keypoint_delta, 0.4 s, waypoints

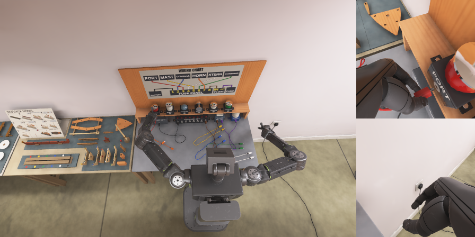R 604 1441 719, -33 81 48, 91 14 39, 12, tips 13 22 105, 13 57 106, 5 36 62, -9 33 56, -18 33 50. L -284 1383 810, 45 74 49, 86 -50 -4, 4, tips 15 -28 105, 13 -50 105, 6 -38 53, -8 -36 47, -18 -35 43. Base. Camera 1538, -6 87 50, 100 6 0

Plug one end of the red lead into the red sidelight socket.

R500500500496499498504501501t500500500i500500500m500500500r500500500l500500500 L500499509496503501504498501t500492498i501507498m500500501r500501502l500501501 B500500500
